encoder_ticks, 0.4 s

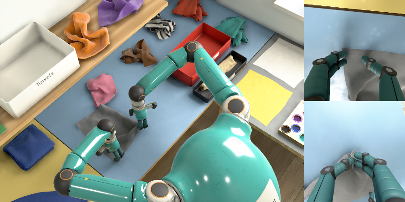R joints 118 52 -89 108 -85 75 108, 461 -64 43, -4 2 -100, -88 47 4, 0, tips 0 -7 144, 12 7 146, -12 7 145. L joints 112 61 -88 113 -91 75 79, 464 126 22, 0 0 -100, 100 4 0, 35, tips 0 26 146, 12 -25 147, -12 -25 147. Torso joints 364. Base. Camera -251 590 1614, 40 -41 -82, -75 -65 -4
3386,2641,1032,3273,1085,2900,3276,0,0,-7,144,12,7,146,-12,7,145,3319,2742,1046,3333,1015,2899,2943,35,0,26,146,12,-25,147,-12,-25,147,364,0,0,2048

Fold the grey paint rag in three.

3381,2638,1030,3269,1083,2897,3274,0,0,0,140,12,2,143,-12,2,143,3316,2734,1032,3325,1010,2885,2942,35,0,26,146,12,-25,147,-12,-26,147,366,0,0,2048
